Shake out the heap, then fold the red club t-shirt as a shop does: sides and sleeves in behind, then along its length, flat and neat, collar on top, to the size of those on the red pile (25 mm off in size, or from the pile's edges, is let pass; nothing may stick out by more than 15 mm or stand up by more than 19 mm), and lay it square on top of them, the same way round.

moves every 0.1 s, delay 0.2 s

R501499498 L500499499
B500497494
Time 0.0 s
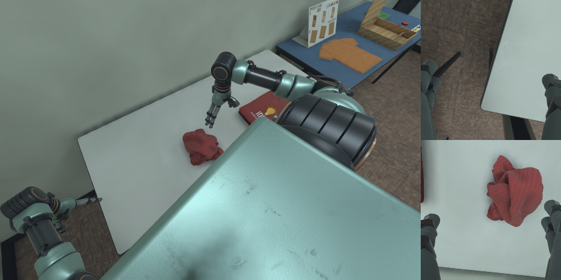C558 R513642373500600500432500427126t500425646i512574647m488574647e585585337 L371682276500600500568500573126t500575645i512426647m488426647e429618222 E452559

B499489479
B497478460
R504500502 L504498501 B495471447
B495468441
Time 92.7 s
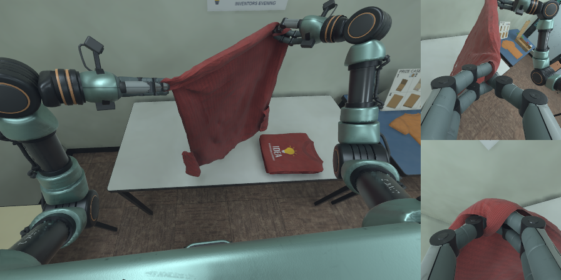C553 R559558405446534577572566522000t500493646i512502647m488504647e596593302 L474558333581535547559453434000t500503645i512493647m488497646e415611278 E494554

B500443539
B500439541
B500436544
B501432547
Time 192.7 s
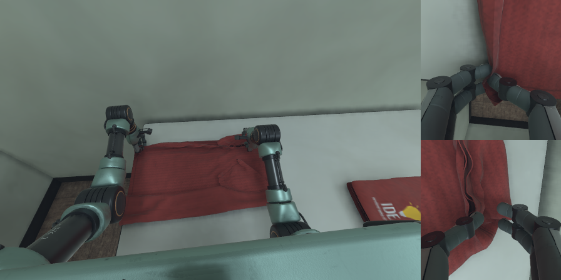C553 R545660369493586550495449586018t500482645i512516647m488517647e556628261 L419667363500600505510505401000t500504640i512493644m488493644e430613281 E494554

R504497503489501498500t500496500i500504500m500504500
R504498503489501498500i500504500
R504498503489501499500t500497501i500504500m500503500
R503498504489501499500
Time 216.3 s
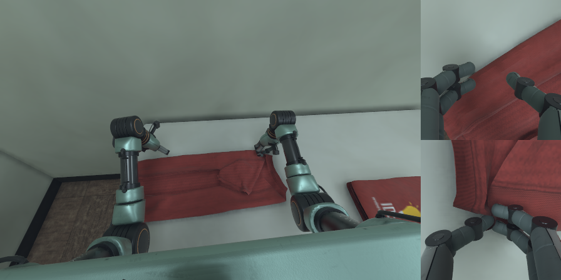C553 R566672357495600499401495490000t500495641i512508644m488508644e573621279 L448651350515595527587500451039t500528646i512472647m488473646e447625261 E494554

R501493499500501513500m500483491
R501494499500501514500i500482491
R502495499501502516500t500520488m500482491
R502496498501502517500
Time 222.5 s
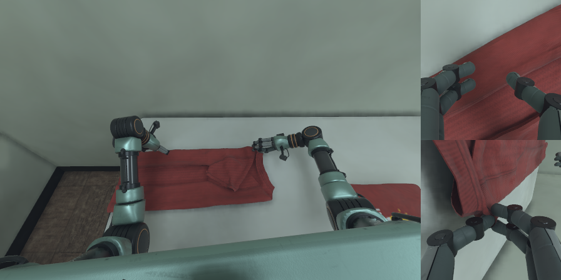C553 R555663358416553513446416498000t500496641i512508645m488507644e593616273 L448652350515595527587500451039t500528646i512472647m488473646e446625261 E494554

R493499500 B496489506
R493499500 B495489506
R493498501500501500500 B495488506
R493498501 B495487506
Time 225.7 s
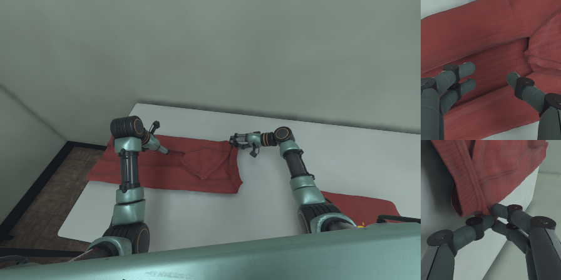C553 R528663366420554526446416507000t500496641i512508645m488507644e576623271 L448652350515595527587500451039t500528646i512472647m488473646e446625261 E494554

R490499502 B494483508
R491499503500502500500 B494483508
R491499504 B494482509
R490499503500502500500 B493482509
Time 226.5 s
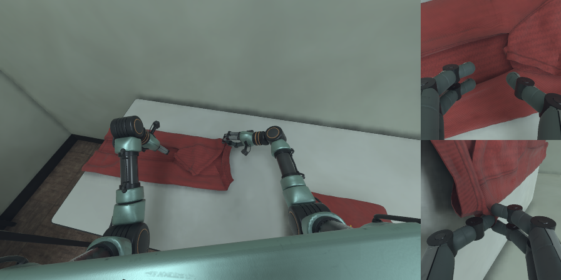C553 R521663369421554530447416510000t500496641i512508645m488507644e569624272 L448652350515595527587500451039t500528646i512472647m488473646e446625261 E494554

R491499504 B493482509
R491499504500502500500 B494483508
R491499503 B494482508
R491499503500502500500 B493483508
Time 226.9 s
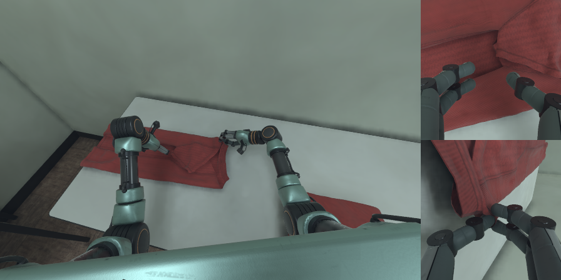C553 R517663371422553532447416511000t500496641i512508645m488507644e567624273 L448652350515595527587500451039t500528646i512472647m488473646e447625260 E494554

R491499503 B493482509
R490499503500502500500 B493482509
R491498503 B494482509
R491499504500502500500 B493483508
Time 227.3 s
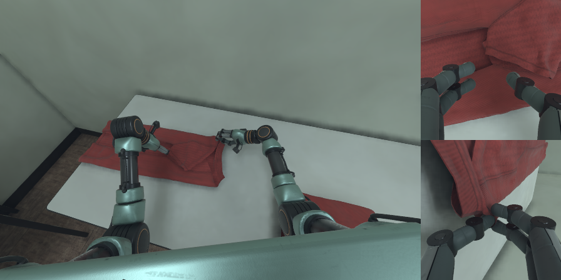C553 R513663373423553534447416512000t500496641i512508645m488507644e563624274 L448652350515595527587500451039t500528646i512472647m488473646e446625261 E494554

R491499504500502500500 B493483508
R491499504500502500500 B493483508
R491498504 B494482509
R492499503500502500500 B494483509
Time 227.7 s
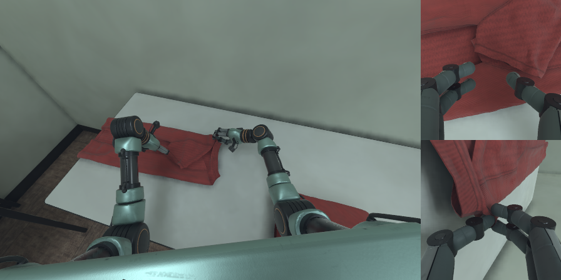C553 R509663375424554536448416514000t500496641i512508645m488507644e560624274 L448652350515595527587500451039t500528646i512472647m488473646e446625261 E494554

R492500504 B493482509
R492499504500502500500 B493483508
R491498504501502500500 B493483508
R491498503 B494483508
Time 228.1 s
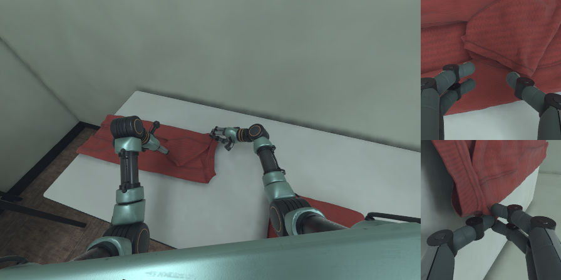C553 R506663377425554538448416515000t500496641i512508645m488507644e557623275 L448652350515595527587500451039t500528646i512472647m488473646e446625261 E494554

R491499504500502500500 B493483508
R492499504500502500500 B494483508
R492500504500502500500 B494483508
R492498504 B494483508
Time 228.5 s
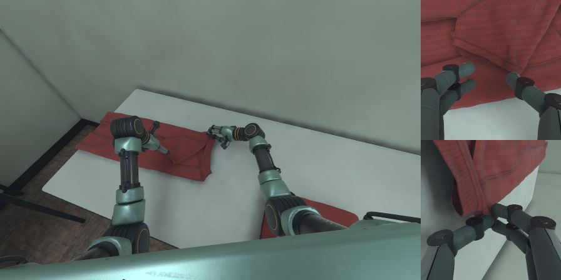C553 R503663379425553540448416516000t500496641i512508645m488507644e555623277 L448652350515595527587500451039t500528646i512472647m488473646e447625260 E494554

R492499504500501500500 B493484508
R493498503500502500500 B494484508
R492499503 B494484508
R492499504500502500500 B494484508
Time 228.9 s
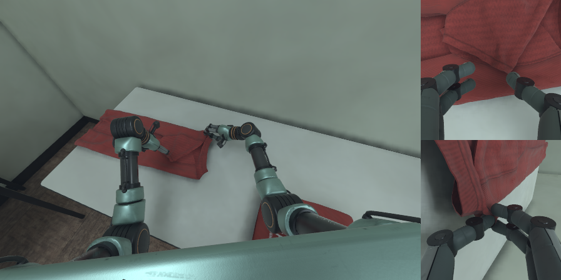C553 R499663381426553541449416517000t500496641i512508645m488507644e552622278 L448652350515595527587500451039t500528646i512472647m488473646e447625260 E494554

R493499504 B494485508
R492498504501502500500 B494484508
R493499504 B494485507
R493499504500501500500 B494485507
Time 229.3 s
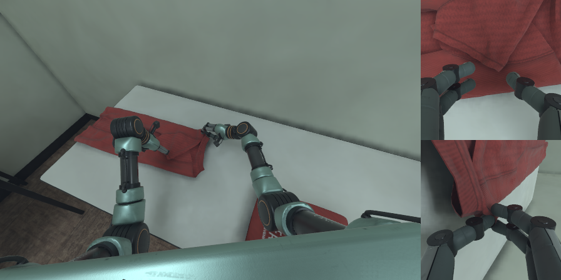C553 R496663383427554543449416519000t500496641i512508645m488507644e549621279 L448652350515595527587500451039t500528646i512472647m488473646e447625261 E494554

R493499504500502500500 B494485507
R493499504 B494485507
R493499503 B494485507
R494498504500501500500 B495486507
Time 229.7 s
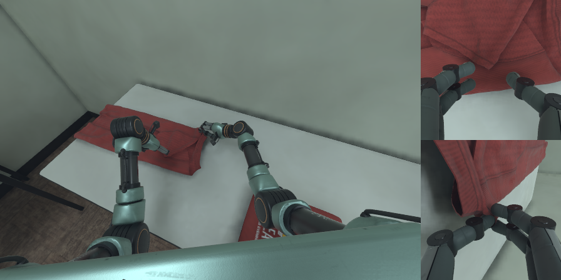C553 R493663385428553545450416520000t500496641i512508645m488507644e547620281 L448652350515595527587500451039t500528646i512472647m488473646e447625261 E494554

R494498504500502500500 B495486507
R494499503 B495486507
R493499503500502500500 B494486507
R494499503 B494486507
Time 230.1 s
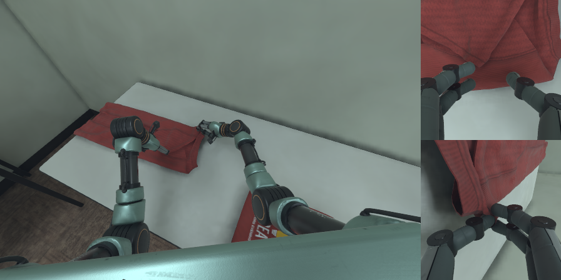C553 R490663387429553546450416521000t500496641i512508645m488507644e545618283 L448652350515595527587500451039t500528646i512472647m488473646e447625260 E494554

R494499503500501500500 B495487506
R494498504500501500500 B495487506
R494499504 B495487506
R494499503500501500500 B495487507
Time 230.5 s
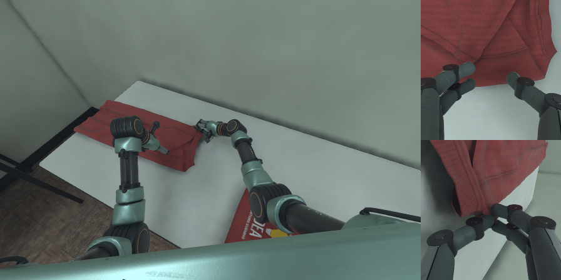C553 R488663389430553547450416522000t500496641i512508645m488507644e543617284 L448651350515595527587500451039t500528646i512472647m488473646e447625260 E494554

R495498503500502500500 B496488506
R495498503 B496488506
R495499503 B495488506
R495499503500501500500 B495488506
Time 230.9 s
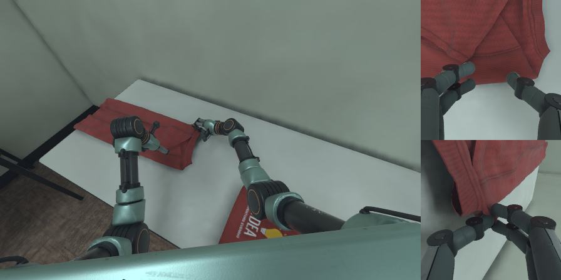C553 R485663391431554549451416523000t500496641i512508645m488507644e541616286 L448652350515595527587500451039t500528646i512472647m488473646e447625261 E494554

R496499503 B495489505
R495498503501501500500 B496489505
R495499503501501500500 B496489505
R495499502500501500500 B496489506
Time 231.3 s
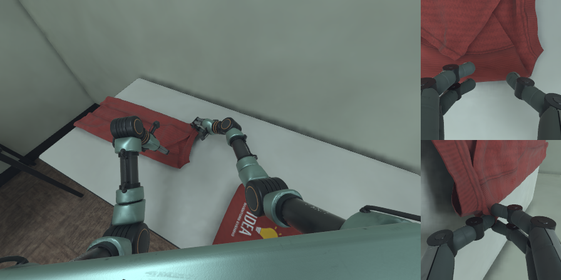C553 R483663393432554550451416523000t500496641i512508645m488507644e540614288 L448652350515595527587500451039t500528646i512472647m488473646e447625261 E494554

R497499503500501500500 B496490505
R496498502500501500500 B496490505
R496498502500501500500 B496491504
R496499502500501500500 B497491505
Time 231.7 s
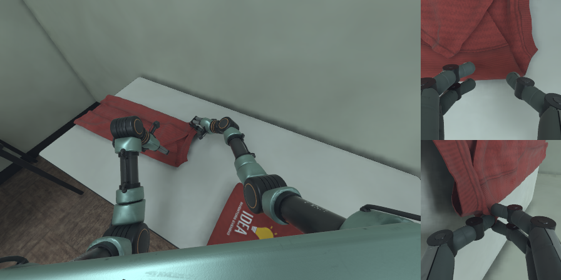C553 R481663394432554551451416524000t500496641i512508645m488507644e539613289 L448652350515595527587500451039t500528646i512472647m488473646e447625260 E494554

R497499502500501500500 B497491504
R496499503500501500500 B497491504
R497499502 B496492504
R497498501500501500500 B497492504
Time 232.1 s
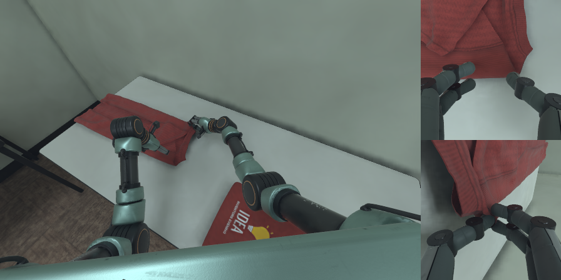C553 R480663395433554552452416525000t500496641i512508645m488507644e538611290 L448652350515595527587500451039t500528646i512472647m488473646e447625260 E494554

R496498501 B497492504
R496498502 B497492504
R498499502500501500500 B497493504
R498498501 B498493503
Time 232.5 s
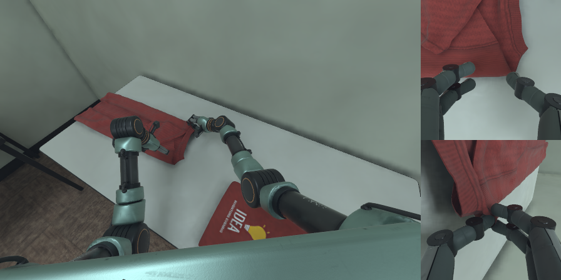C553 R478663397434554552452416526000t500496641i512508645m488507644e537610292 L448652350515595527587500451039t500528646i512472647m488473646e447625261 E494554

R498499501 B498494503
R497499502 B497494503
R498499501500501500500 B497494503
R498498500 B498494502
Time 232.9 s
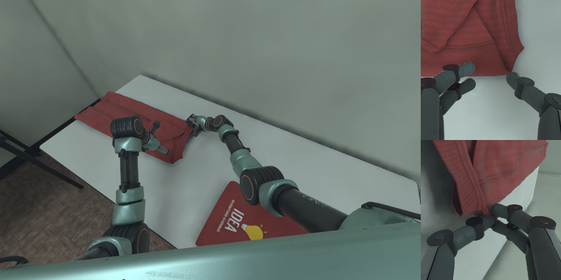C553 R477663398434554553452416526000t500496641i512508645m488507644e537609293 L448652350515595527587500451039t500528646i512472647m488473646e447625260 E494554

R499498500 B498495502
R499498501 B498496502
R498499501 B499496503
B499496502
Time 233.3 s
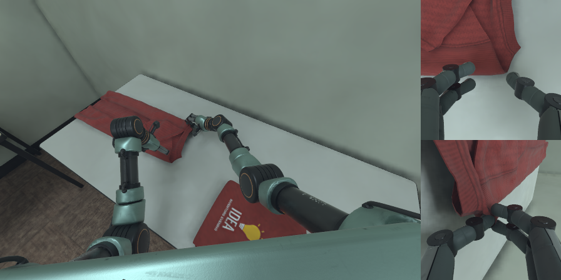C553 R476663399435554553453416526000t500496641i512508645m488507644e536607295 L448652350515595527587500451039t500528646i512472647m488473646e447625260 E494554

R499499500501501500500 B499496502
B498497501
R499498499 B499497502
R499498500 B499497501
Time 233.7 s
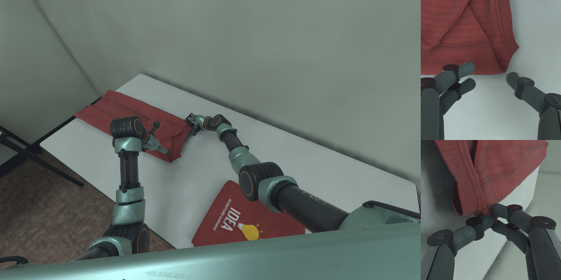C553 R475663399435553554453416526000t500496641i512508645m488507644e536607295 L448652350515595527587500451039t500528646i512472647m488473646e447625260 E494554

B499498501
R500498500 B499498501
R500498499
hold
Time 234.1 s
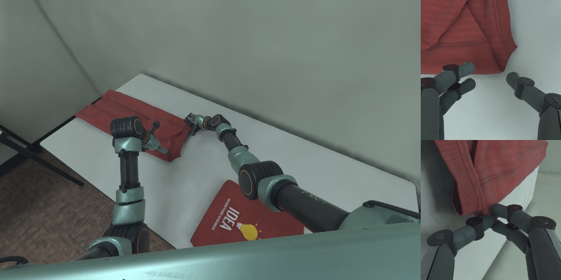C553 R475663400435553554453416526000t500496641i512508645m488507644e536606296 L448652350515595527587500451039t500528646i512472647m488473646e447625260 E494554

B500499500
hold
R500499499
hold
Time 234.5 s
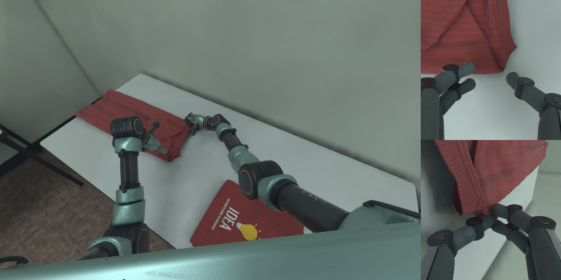C553 R475663400435553554453416526000t500496641i512508645m488507644e536606296 L448652350515595527587500451039t500528646i512472647m488473646e447625260 E494554

hold
hold
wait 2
L502506500501506501500
L504513501502513503500t500501500m500499500
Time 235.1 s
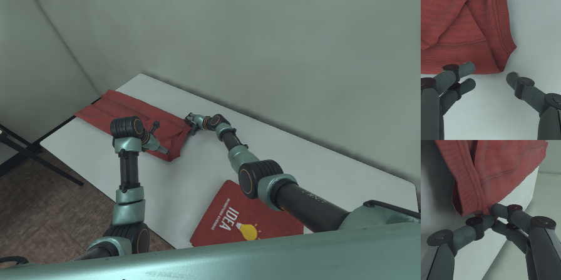C553 R475663400435553554453416526000t500496641i512508645m488507644e536605296 L448652350515595527587500451039t500528646i512472647m488473646e447625260 E494554

L504516501503516504500
L504516501503516503500
L504516502503516503500
L505517502503515503500
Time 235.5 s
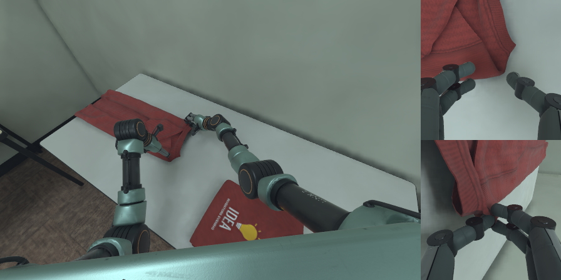C553 R475663400435553554453416526000t500496641i512508645m488507644e536605296 L449656350516595527579504439039t500529646i512472647m488472646e448625259 E494554

L507521500503509502500
L507525499
L505518498
L502507499500500500500
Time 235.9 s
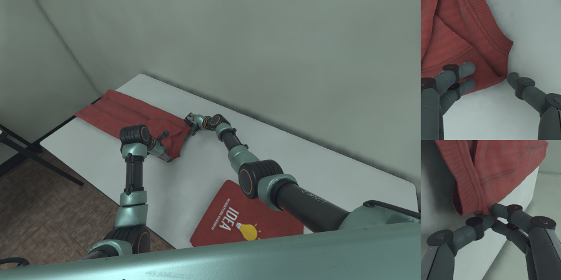C553 R475663400435553554453416526000t500496641i512508645m488507644e536605296 L451664351517595527566509425040t500529646i512472647m488472646e448625257 E494554

hold
L500498499
hold
L501500499
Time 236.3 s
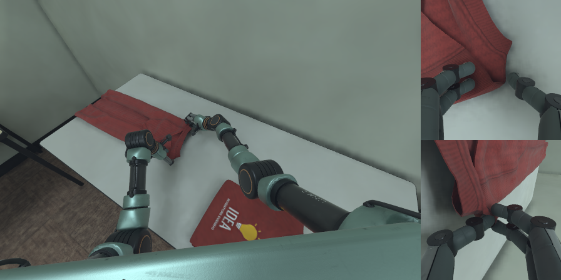C553 R475663400435553554453416526000t500496641i512508645m488507644e536605296 L452669351517595528565510425040t500529646i512472647m488472646e449626256 E494554

L501501500
L501501500
L501501500
L501502500
L500502500
